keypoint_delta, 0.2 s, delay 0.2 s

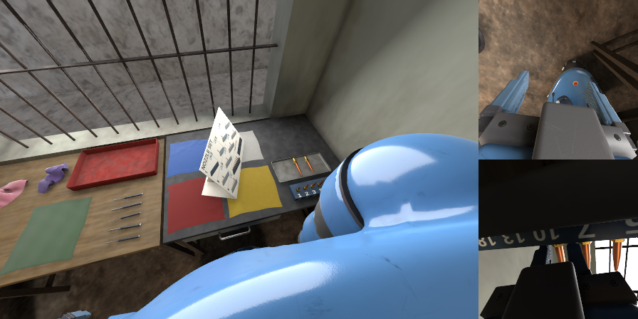R 515 770 406, -6 15 99, -100 0 -6, 29. L -562 778 -165, 0 100 0, 35 0 94, 94. Base. Head -25 54. Camera 1661, 0 81 58, 100 0 0

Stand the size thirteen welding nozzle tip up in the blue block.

R502497496498501499498500499 B500500500
